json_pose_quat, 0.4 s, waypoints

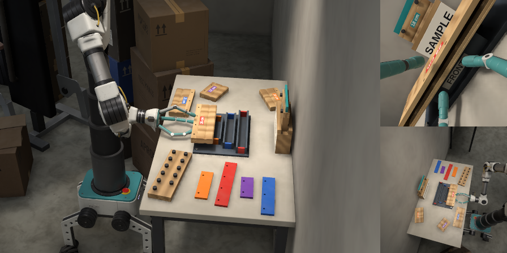R 434 -134 50, 100 2 -8, -8 0 -100, 60, tips 0 -37 200, 31 18 199, -31 18 199. Base. Camera 669 -2069 1381, -10 82 -57, 99 13 0
{"arm": {"position": [0.434, -0.134, 0.050], "rotation": [0.485, -0.526, 0.513, -0.474], "gripper": 0.060, "thumb": [0.000, -0.037, 0.200], "index": [0.031, 0.018, 0.199], "middle": [-0.031, 0.018, 0.199]}, "base": [0.000, 0.000, 0.000]}

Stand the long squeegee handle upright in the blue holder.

{"arm": {"position": [0.450, -0.134, 0.048], "rotation": [0.494, -0.520, 0.506, -0.479], "index": [0.031, 0.019, 0.199], "middle": [-0.031, 0.019, 0.199]}}
